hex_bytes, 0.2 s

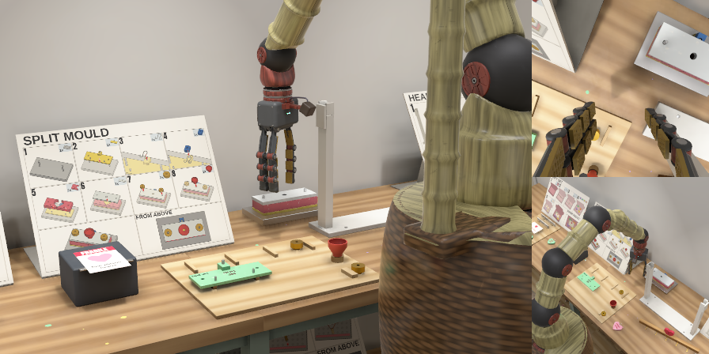R 25 469 1704, 1 100 -2, 58 1 81, 69. Camera 604, 0 26 96, 100 1 0

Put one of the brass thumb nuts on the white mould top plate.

6826BD8787E88164C9793
